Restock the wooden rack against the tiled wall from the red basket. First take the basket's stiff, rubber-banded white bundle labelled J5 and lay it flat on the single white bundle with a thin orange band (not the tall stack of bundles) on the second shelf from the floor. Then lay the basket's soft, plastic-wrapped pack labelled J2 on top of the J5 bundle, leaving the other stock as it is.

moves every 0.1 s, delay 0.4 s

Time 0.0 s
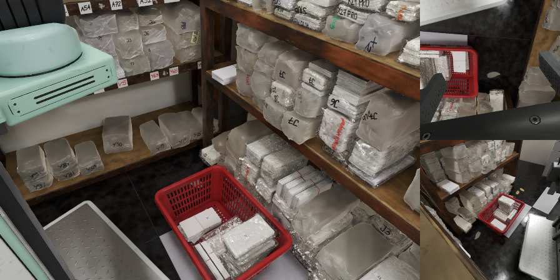C539 R392593436500600500425500567110e394451417

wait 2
R500503500e500504500
R500507500e500508500
R500511499e500512500
R500514499e500515499
R500518500e500519499
R500521500e500522500
R499524500e501524503
R499527499e501526506
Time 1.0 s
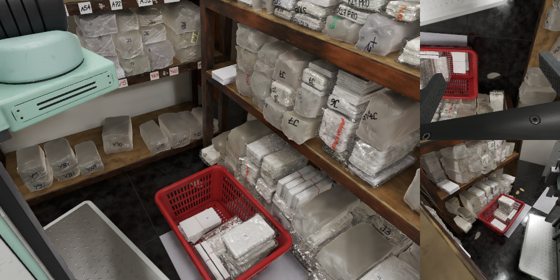C539 R392596436500600500426500567110e394453417

R500527499e501526505
R500522500e500523501
R500520500e500521499
R500520500e500521499
R500522499e500522500
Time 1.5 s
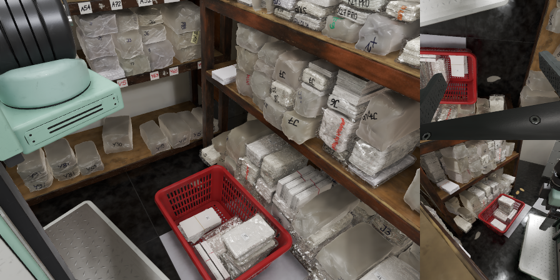C539 R392609436500600500426500567110e394465418

R500522499e500522500
R500522500e500522501
R500521500e501522500
R500522500e501522500
R500521499e500522499
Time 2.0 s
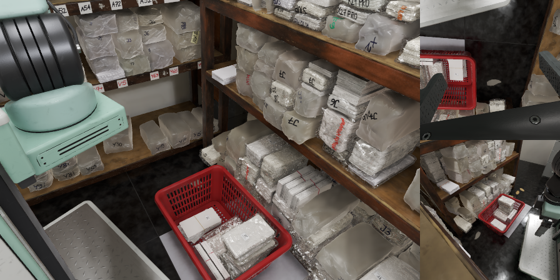C539 R392620436500600500425500567110e394477419

R500520500e499521499
R499520500e500520499
R499522500e500523501
R500522499e500522501
R500521500e500521500
